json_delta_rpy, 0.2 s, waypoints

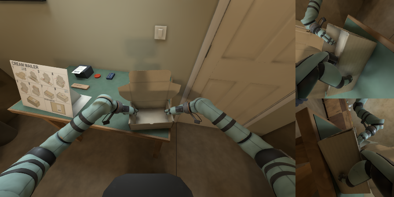R 494 -136 26, 40 25 -88, -13 97 21, 5, tips 10 32 103, 18 49 105, 4 50 104. L 484 103 43, 41 2 -91, -2 100 2, 18, tips 13 -31 103, 17 -62 106, 3 -60 105. Base. Head 0 40. Camera 145 -2 555, 67 0 -74, 0 -100 0

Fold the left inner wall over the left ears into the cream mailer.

{"right": {"position": {"x": 0.9, "y": -0.8, "z": -8.5}, "rotation": {"roll": 0.1, "pitch": -0.4, "yaw": 0.4}, "grip": 0.01, "thumb": {"thumb_x": 3.8, "thumb_y": 7.8, "thumb_z": -2.4}, "index": {"index_x": -0.4, "index_y": -6.0, "index_z": -2.0}, "middle": {"middle_x": 0.1, "middle_y": -1.8, "middle_z": -0.8}}, "left": {"position": {"x": 2.9, "y": 4.0, "z": -4.0}, "rotation": {"roll": 0.5, "pitch": 0.1, "yaw": 0.0}, "grip": 0.01, "thumb": {"thumb_x": 2.0, "thumb_y": -18.6, "thumb_z": -8.5}, "index": {"index_x": -0.5, "index_y": 21.5, "index_z": -6.0}, "middle": {"middle_x": 0.0, "middle_y": 11.0, "middle_z": -3.0}}, "base": {"forward": 0.1, "left": 0.1, "turn_left": 0.0}}
